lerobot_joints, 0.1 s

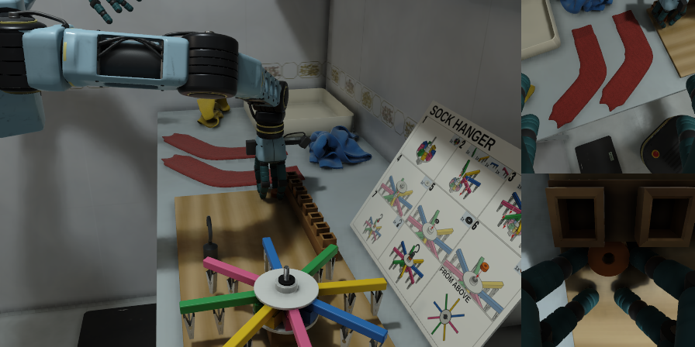R joints 87 33 -112 74 -86 67 -26, 547 -201 828, 0 0 -100, -40 -92 0, 29, tips 19 -22 132, 19 23 132, -19 13 131, -19 -16 131. L joints 63 69 -17 138 -81 91 -69, 386 183 1204, 55 -41 -73, -67 -73 -9, 112, tips 19 66 131, 19 -66 131, -19 -66 131, -19 66 131. Torso joints 705. Base. Camera -55 -1053 1339, 51 75 -41, 83 -56 0
{"right_j1.pos": 86.6, "right_j2.pos": 32.8, "right_j3.pos": -111.6, "right_j4.pos": 73.7, "right_j5.pos": -86.1, "right_j6.pos": 66.7, "right_j7.pos": -26.0, "right_grip.pos": 26, "right_thumb_x.pos": 18.6, "right_thumb_y.pos": -22.2, "right_thumb_z.pos": 131.6, "right_index_x.pos": 18.6, "right_index_y.pos": 23.3, "right_index_z.pos": 131.8, "right_middle_x.pos": -18.6, "right_middle_y.pos": 12.5, "right_middle_z.pos": 131.3, "right_ring_x.pos": -18.6, "right_ring_y.pos": -15.6, "right_ring_z.pos": 130.9, "left_j1.pos": 62.9, "left_j2.pos": 69.1, "left_j3.pos": -16.8, "left_j4.pos": 138.0, "left_j5.pos": -81.5, "left_j6.pos": 90.9, "left_j7.pos": -69.1, "left_grip.pos": 100, "left_thumb_x.pos": 18.6, "left_thumb_y.pos": 66.1, "left_thumb_z.pos": 131.0, "left_index_x.pos": 18.6, "left_index_y.pos": -66.2, "left_index_z.pos": 131.0, "left_middle_x.pos": -18.6, "left_middle_y.pos": -66.2, "left_middle_z.pos": 131.0, "left_ring_x.pos": -18.6, "left_ring_y.pos": 66.1, "left_ring_z.pos": 131.0, "t1.pos": 704.5, "forward.pos": 0.0, "left.pos": 0.0, "turn_left.pos": 0.0}

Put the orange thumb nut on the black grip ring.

{"right_j1.pos": 87.3, "right_j2.pos": 33.2, "right_j3.pos": -111.4, "right_j4.pos": 74.2, "right_j5.pos": -85.9, "right_j6.pos": 67.4, "right_j7.pos": -26.0, "right_grip.pos": 25, "right_thumb_x.pos": 18.6, "right_thumb_y.pos": -21.5, "right_thumb_z.pos": 131.4, "right_index_x.pos": 18.6, "right_index_y.pos": 22.2, "right_index_z.pos": 131.5, "right_middle_x.pos": -18.6, "right_middle_y.pos": 9.6, "right_middle_z.pos": 130.3, "right_ring_x.pos": -18.6, "right_ring_y.pos": -11.5, "right_ring_z.pos": 130.9, "left_j1.pos": 62.8, "left_j2.pos": 69.1, "left_j3.pos": -16.8, "left_j4.pos": 138.0, "left_j5.pos": -81.5, "left_j6.pos": 90.9, "left_j7.pos": -69.1, "left_grip.pos": 100, "left_thumb_x.pos": 18.6, "left_thumb_y.pos": 66.1, "left_thumb_z.pos": 131.0, "left_index_x.pos": 18.6, "left_index_y.pos": -66.2, "left_index_z.pos": 131.0, "left_middle_x.pos": -18.6, "left_middle_y.pos": -66.2, "left_middle_z.pos": 131.0, "left_ring_x.pos": -18.6, "left_ring_y.pos": 66.2, "left_ring_z.pos": 131.0, "t1.pos": 704.5, "forward.pos": 0.0, "left.pos": 0.0, "turn_left.pos": 0.0}
